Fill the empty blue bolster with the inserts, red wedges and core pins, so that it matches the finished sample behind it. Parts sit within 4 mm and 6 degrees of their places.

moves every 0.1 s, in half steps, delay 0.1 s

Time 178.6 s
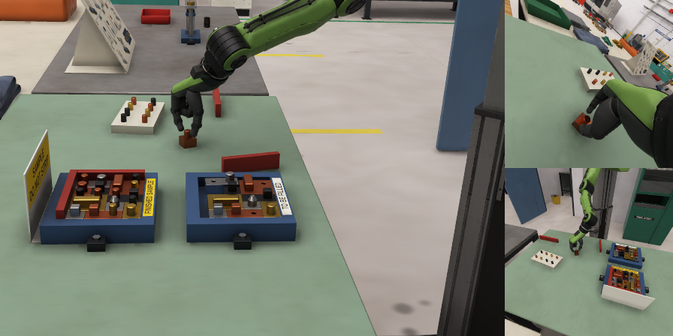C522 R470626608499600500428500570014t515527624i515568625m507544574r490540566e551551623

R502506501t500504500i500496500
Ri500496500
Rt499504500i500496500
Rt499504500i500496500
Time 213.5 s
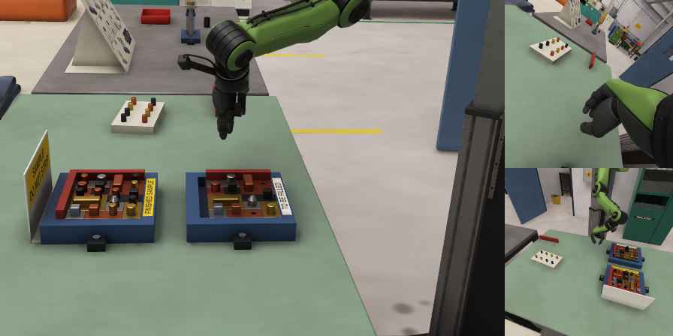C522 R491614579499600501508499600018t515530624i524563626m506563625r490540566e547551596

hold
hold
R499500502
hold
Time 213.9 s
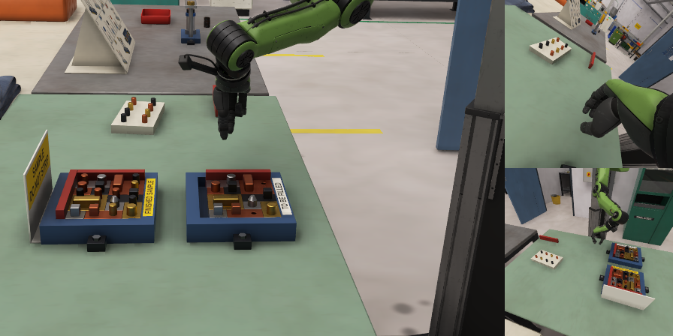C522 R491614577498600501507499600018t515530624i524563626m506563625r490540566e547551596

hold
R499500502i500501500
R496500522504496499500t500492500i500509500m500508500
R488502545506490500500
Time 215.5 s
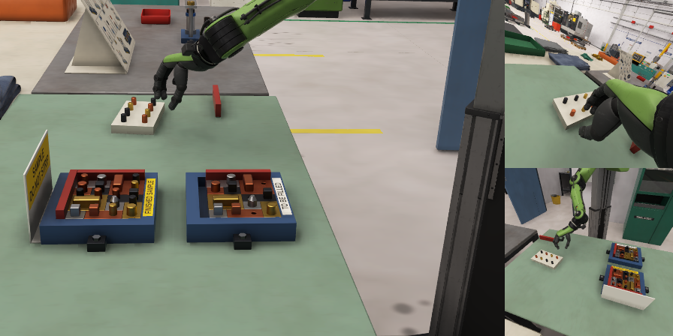C522 R457615628470595503438478576034t515523624i524572626m506571625r490540566e545543638

R492498580508450501500
R501498575508450496500
R511498574508450490500
R522498574509452486500
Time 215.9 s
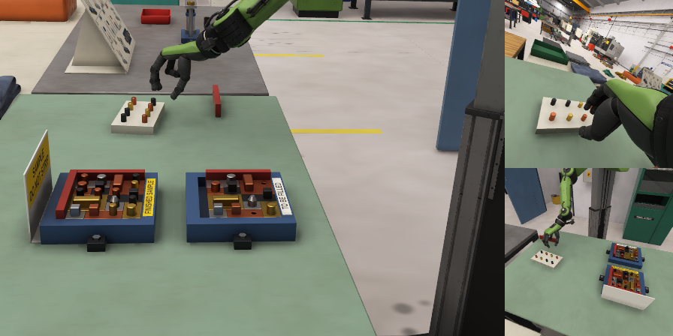C522 R455615645470596498415475545034t515523624i524572626m506571625r490540566e546532653

R534500576509454482500
R533500556506466483500
R518500526503484491500
hold
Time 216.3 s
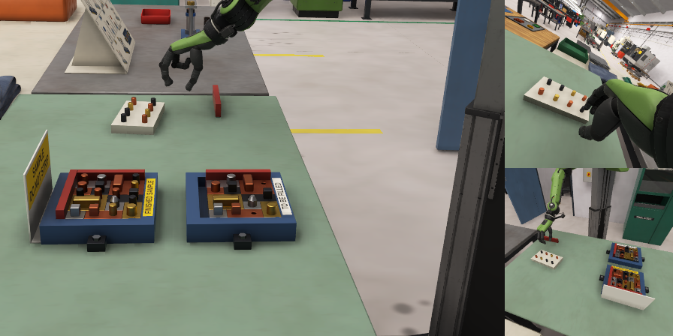C522 R462615659483598496403484517034t515522624i524572626m506571625r490540566e546521662

hold
hold
hold
hold
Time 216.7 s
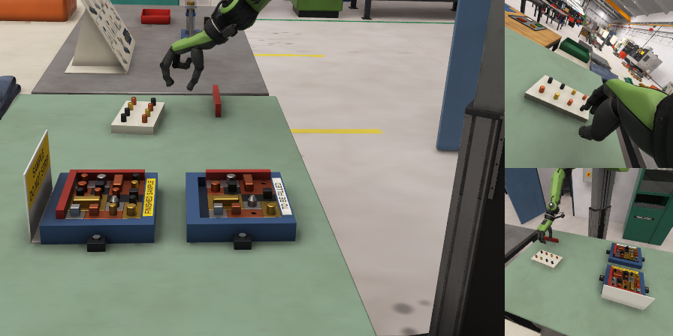C522 R462615659483599497403484517034t515522624i524572626m506571625r490540566e546520662

R500500500
hold
hold
R503500503499496497500
R505500508499494497500
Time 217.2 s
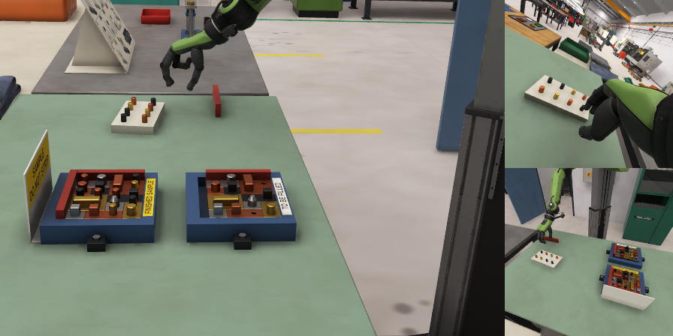C522 R462615659483599496403484516034t515522624i524572626m506571625r490540566e546521662

R505500510501494498500
R507500511501492496500
R519500518501486492500
R530500524503480486500
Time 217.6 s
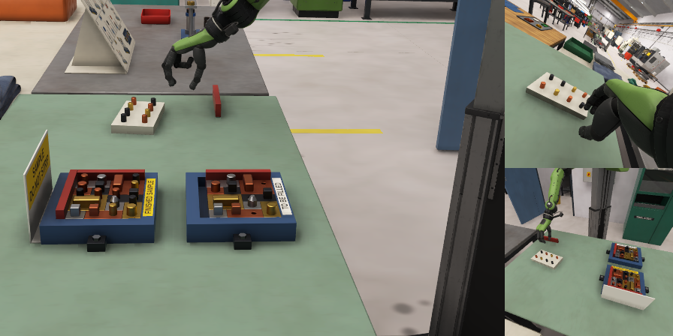C522 R464615662487599496401487510034t515522624i524572626m506571625r490540566e546520662

R537498526504478484500
R539498527504478484500
R541498523502478484500
R540500519502480484500
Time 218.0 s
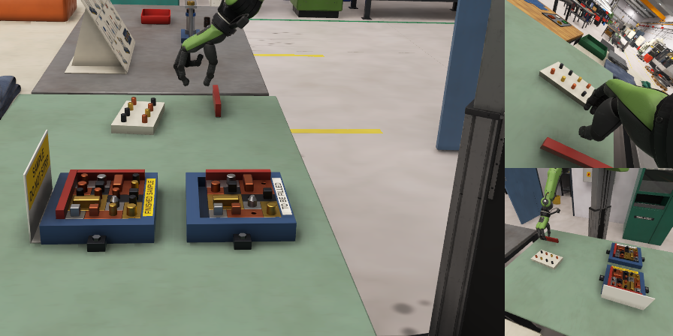C522 R472615667499600497400498494034t515522624i524572626m506571625r490540566e546515665

R543500518502482484500
R541500517501486485500
R527504518
R517510519503504499500
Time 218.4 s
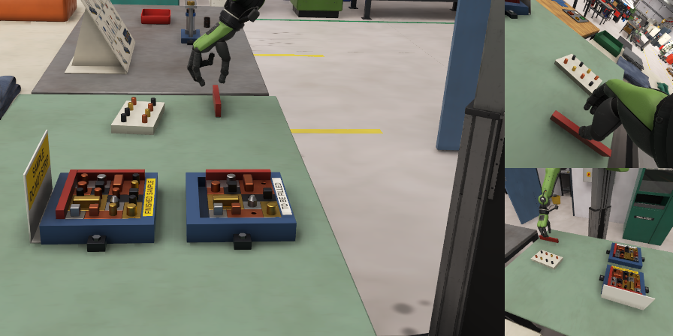C522 R481615671510600498402509482034t515522624i524572626m506571625r490540566e547512667

R511512517504508501500
R509512516503508503500
R505510510503508503500
R503508503501506503500
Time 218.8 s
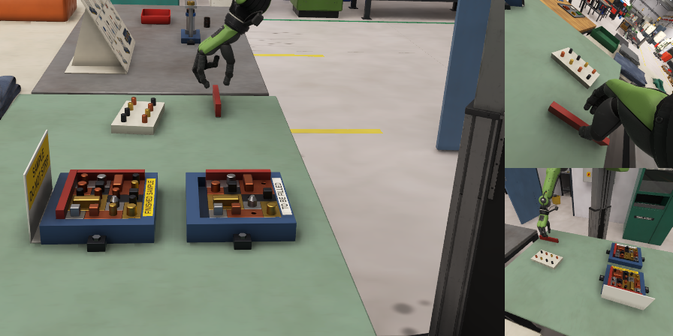C522 R483618675508600500401508487034t515522624i524572626m506571625r490540566e549513668

R502506501501506503500
R500506500501506503500
R500504500
hold
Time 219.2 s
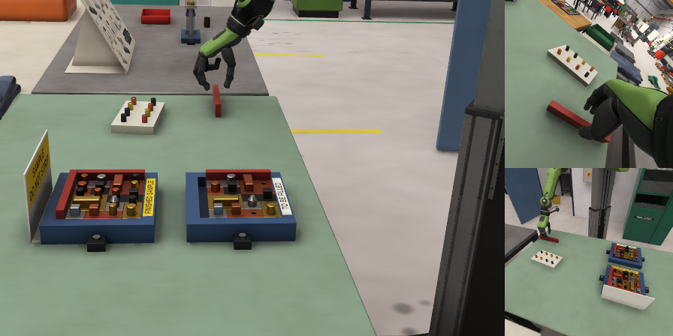C522 R483620675506600500401506491034t515522624i524572626m506571625r490540566e550515668

hold
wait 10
R500510500499500504500t500506500i500494500m500495500
R501522503500498506500
R504526501500498506500t500506500i500494500m500495500
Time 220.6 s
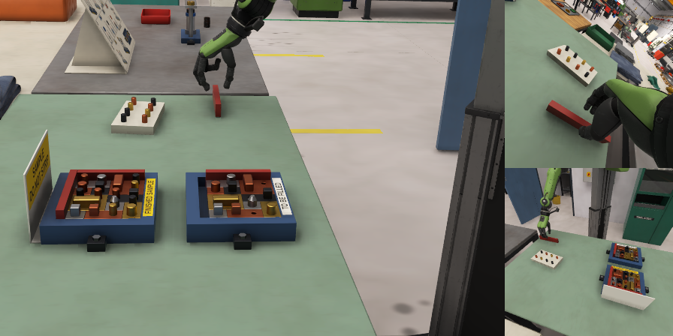C522 R483621676505600500401505491032t515523625i524571626m506571625r490540566e551516668

R502524501500500506500t500505500i500494500m500495500
R500518500t500504500i500494500m500495500
R501512498499500502500t500504500i500494500m500495500
R500504500499500502500t500505500i500493500m500495500
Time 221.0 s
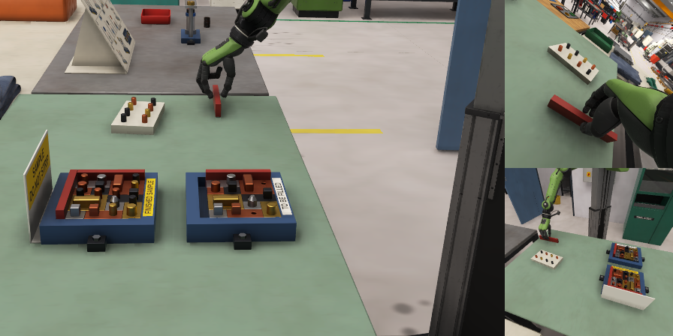C522 R483626676501600500400501491018t515531625i524562626m506564625r490540566e554524667

Rt500505500i500493500m500495500
R500500500t500503500i500499499m500495500
Rt500505498i499494498m500498499
Rt501515495i498490497m500495497r500500498
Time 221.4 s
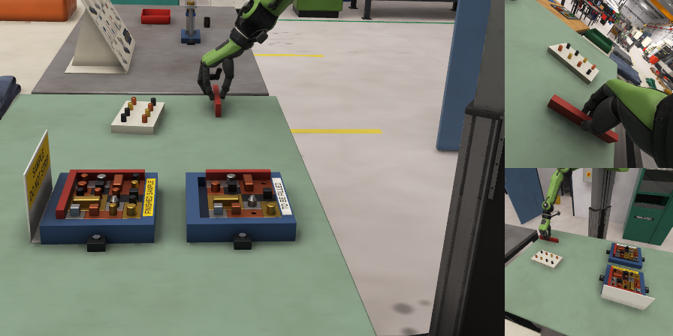C522 R483626676500600500400500491011t515533625i524558627m506559626r490540566e554525667

Rt502524491i497486495m499490495r500500497
Rt503526489i497484494m499489494
Rt503527489m499489494r500500497
Rt503526489m499489495r500500497
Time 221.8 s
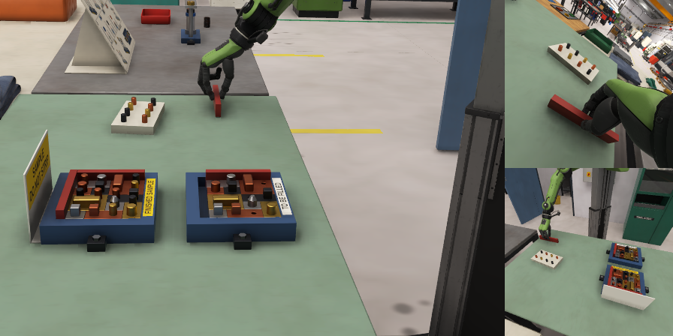C522 R483626676500600500400500491008t515535624i525557626m506558625r490540563e554525667

hold
Rr500500497
hold
hold
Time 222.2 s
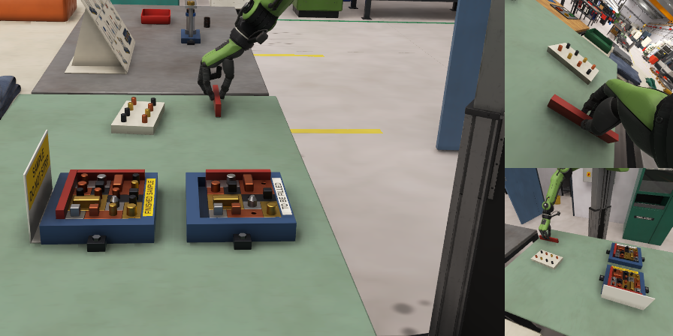C522 R483626676500600500400500491008t515535624i526557626m505558625r490540560e554525667

R502484501499486497500i495484494m500489495r500501498
R500468500498472495500
R496448501498458493500
R497430497499448491500r500501499
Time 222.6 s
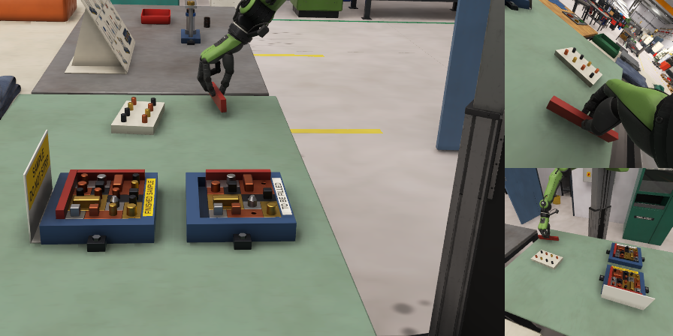C522 R483622676503600498403502477008t515535624i524557627m506558625r490541557e553523667

R490430481499452496500
R476444466497462501500
R460468452497482508500i497484493r500501499
R446486442498498512500
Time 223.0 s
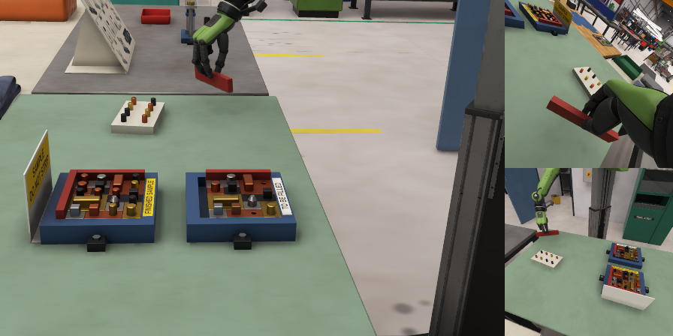C522 R479610671505600499415503447008t514535624i524557626m506558625r490542557e548515666

R445494435496506516500
R450498431496508516500
R456498427496508516500
R459496426495508515500
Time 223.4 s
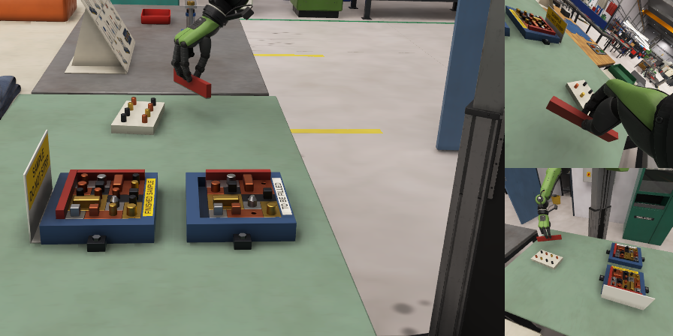C522 R468610657494600497413493450008t514535624i524557626m506558625r490543556e544516663

R462498422495510515500
R467498420495512515500
R470496417493512512500
R475496416494512511500
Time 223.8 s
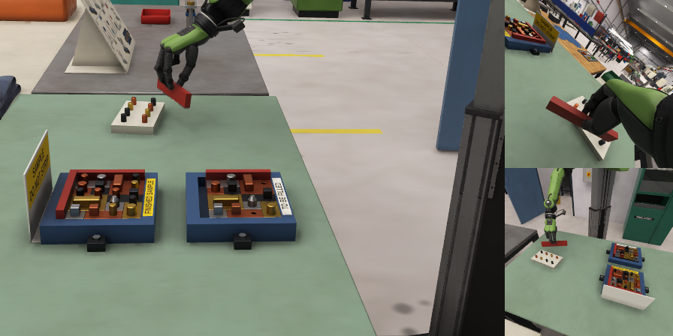C522 R459610639483598494411482458008t514535624i524557626m506558625r490543556e543519659

R482496415496512511500
R487494412497514509500
R494494411495516509500
R500496411495518507500
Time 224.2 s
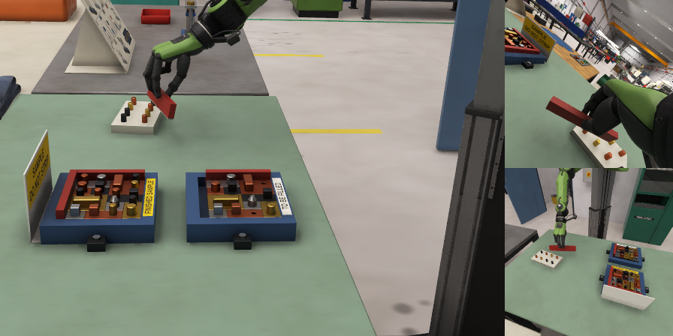C522 R455610621475597493409474468008t514535624i524557626m506558625r490543556e543525656

R507494411496518505500
R512494413497520501500
R521492412498522499500
R529492415498522495500
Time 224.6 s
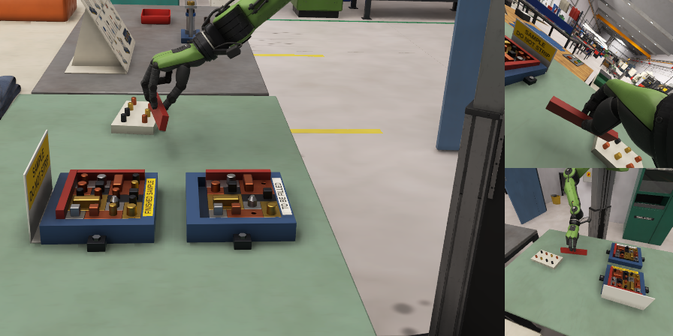C522 R457610601472596495406472483008t514535624i524557626m506558625r490543556e545534649

R536492417498520493500t505526490m499488494
R543492422500520489500
R549492424500520487500
R554494428502518484500
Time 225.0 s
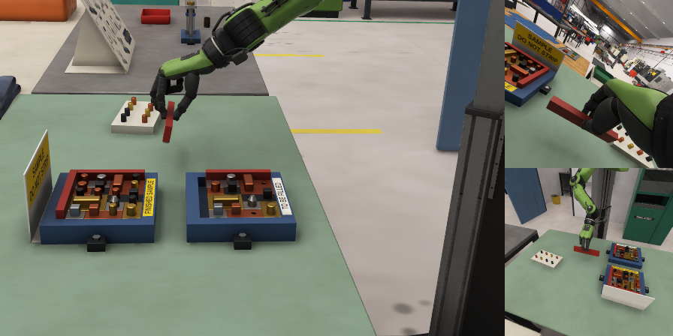C522 R465609584479598498402478499008t515534625i524557626m505558625r490543556e548544639

R564494440504516482500
R571494451505516481500
R559494455502512484500
R542496455498508487500
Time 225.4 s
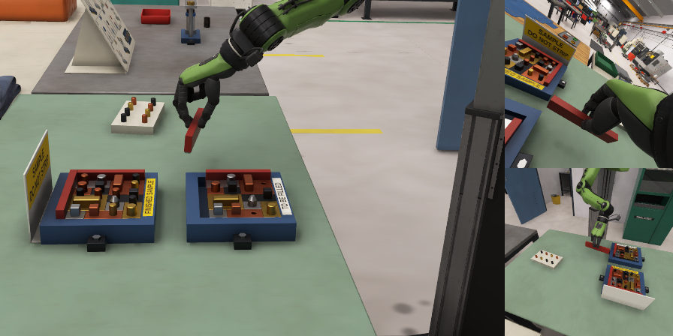C522 R478608572492600503401492511008t515534625i524557626m505558625r490543556e551551629

R522496463499504491500
R508496471498500495500
hold
hold
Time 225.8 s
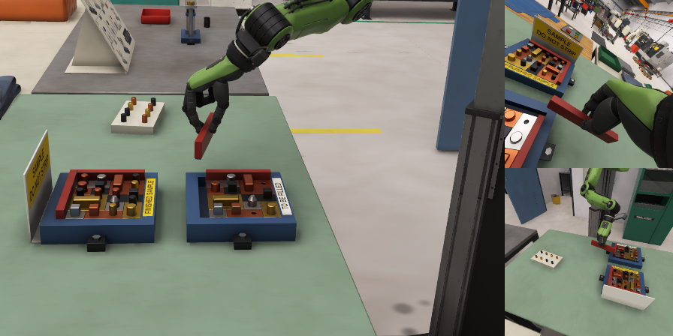C522 R482608565497600501401497513008t515534625i524557626m505558625r490543556e553555622

hold
hold
hold
hold
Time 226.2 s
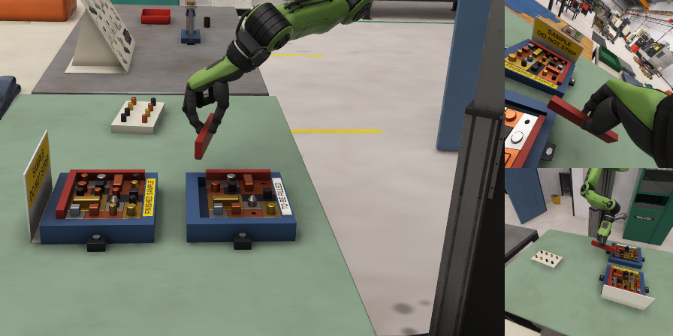C522 R482608565497600501401497513008t515534625i524557626m505558625r490543556e553555622

B503500505
B513500519
R502496494 B525501537
B531501548
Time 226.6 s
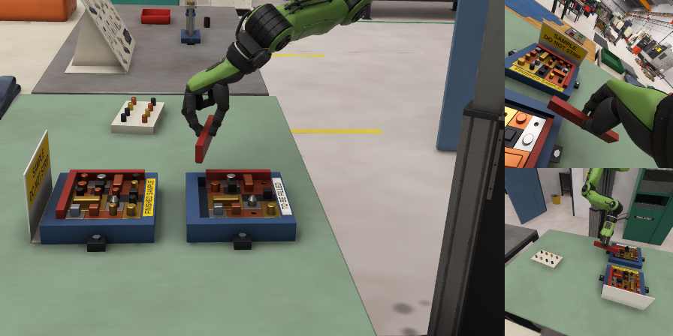C522 R483608557497600501401497510008t515534625i524557626m505558625r490543556e551555618

B531501546
R502496494 B523501534
B510500516
R507490515
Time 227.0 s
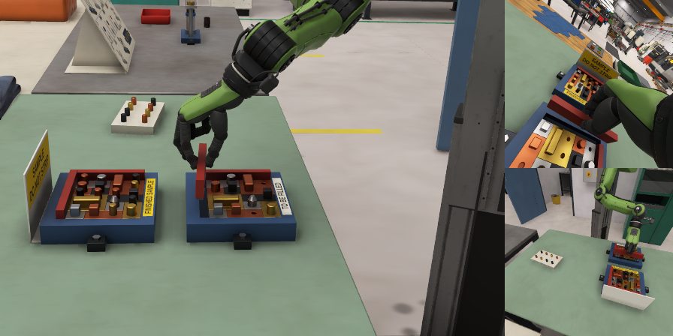C522 R483609523498600501400498497008t515534625i524557626m505558625r490543556e544555594

hold
hold
hold
Rt503527489
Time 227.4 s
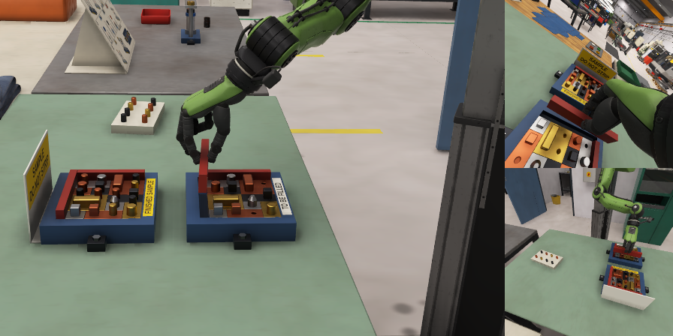C522 R484608527497600500400497498008t515534625i524557626m505557625r490543556e544555594

hold
R505492504500502500500
hold
R503496499500500500500
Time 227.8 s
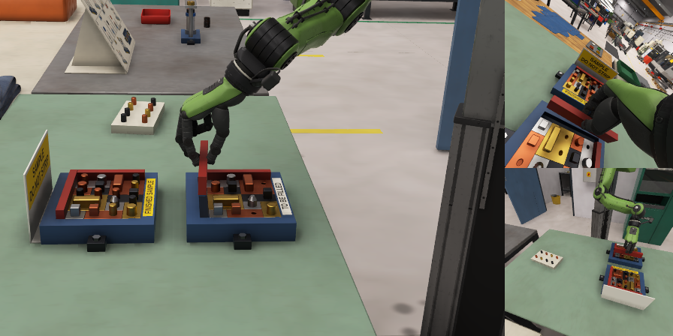C522 R484608527498600501400498499008t515534625i524557626m505558625r490543556e544555593

R501500498
R501518498501496498500
R502534501499494497500
R504534501499494497500
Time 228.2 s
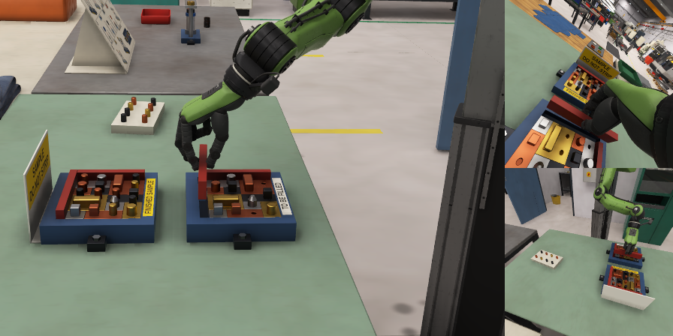C522 R483611526499600501400499497008t515534625i524557626m505558625r490543556e544555593

R502522501498494499500
R501508496
R503500499
hold
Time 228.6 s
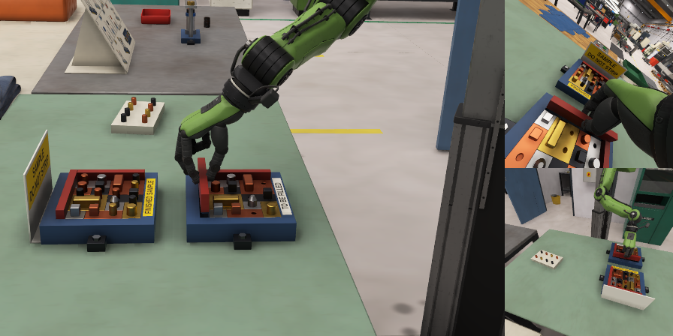C522 R483616526499600500400499493008t514534625i524557626m505558625r490543556e546556592

hold
hold
R503496499
hold
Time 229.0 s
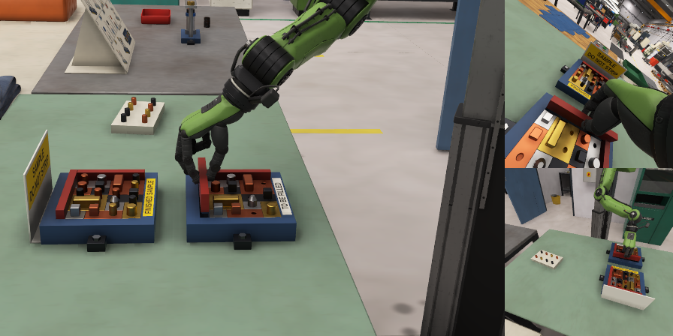C522 R483616527499600500400499493008t514534625i524557626m505558625r490543556e546556593

hold
hold
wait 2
R503494497
hold
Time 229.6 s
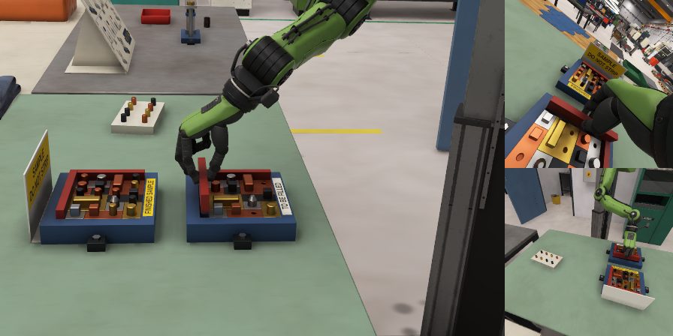C522 R483616527499600500400499493008t514534625i524557626m505558625r490543556e546556593

hold
hold
R502500501501502498500
R500504500
R501504498498502499500
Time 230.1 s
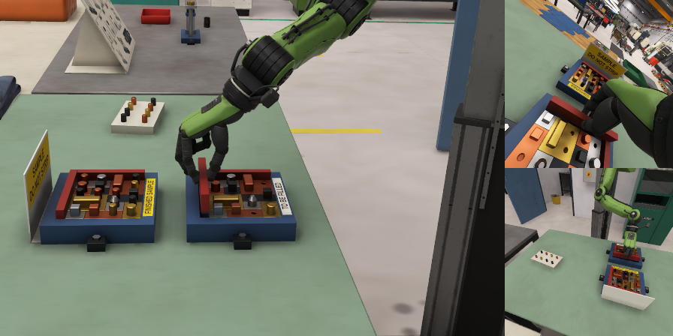C522 R483616527500600500400500494008t514534625i524557626m505558625r490543556e546556592

R503504499
R502504501
R502502501500500500500
R503500499
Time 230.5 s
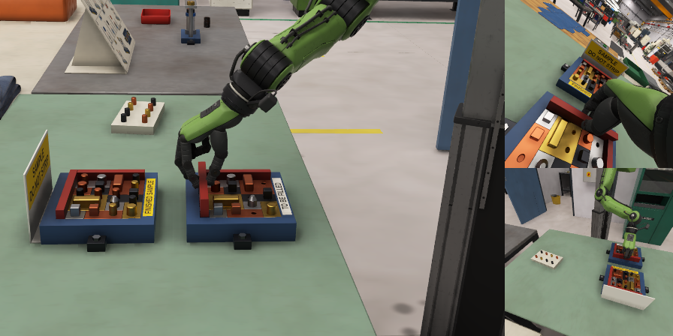C522 R483619527500600500400500495008t514534625i524557626m505558625r490543556e546556591

hold
R503496499500500500500
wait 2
R503498499
R503504497
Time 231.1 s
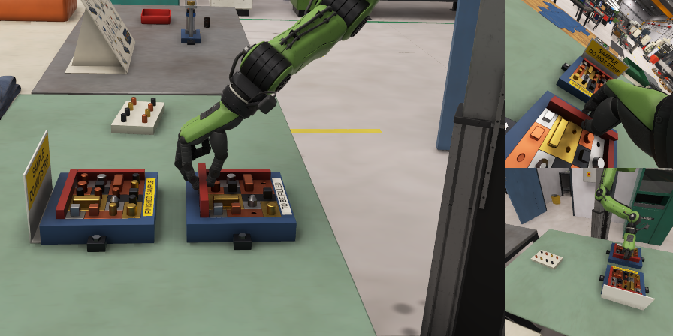C522 R483619526501600500400501495008t514534625i524557626m505558625r490543556e546557591

R503506497501500498500
R503506499
R503506499498500499500
R503506499
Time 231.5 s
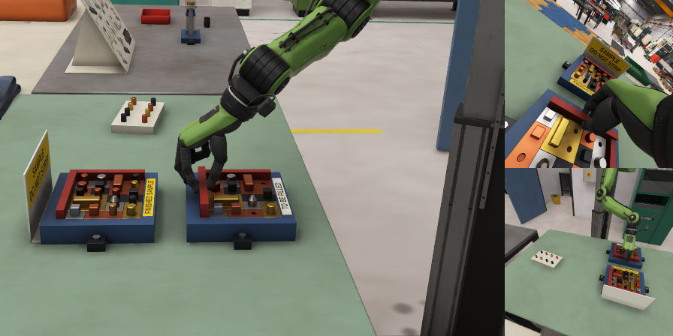C522 R483621526502600500400502495008t514534625i524557626m505558625r490543556e547557590

hold
hold
hold
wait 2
R503500499t502514495i498492497m500494497
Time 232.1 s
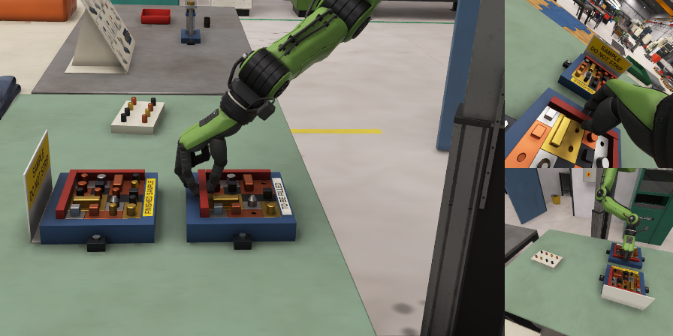C522 R483622526502600499400502495008t514534625i524557626m505558625r490543556e547557590

Rt499500500i500499500m500499500
Rt500498500i500501500m500501500
R503498499t500498500i500503500m500503500
Rt500497500i500504500m500504500
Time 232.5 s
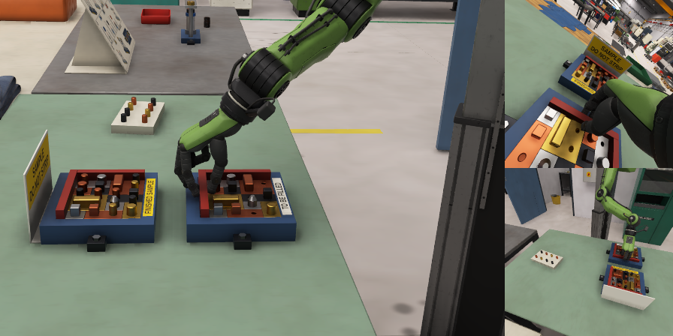C522 R483622526502600499400502495012t514532625i524558626m505559626r490543556e547557590

Rt501497500i500506500m500505500r500499502
Rt501499500m501502500r500498506
Ri500502499r500497507
Rr500498506
